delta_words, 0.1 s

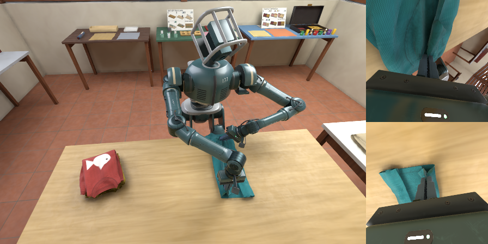R 215 782 361, 0 100 -5, -99 -1 -13, 3. L 251 808 682, -61 75 24, -75 -65 13, 3. Base. Camera 842, 0 70 72, 100 -1 0

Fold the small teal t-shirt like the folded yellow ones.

R right 11 down 8 away 1 tipnear 3 tipleft 4 close 2 L right 0 tipaway 0 close 2
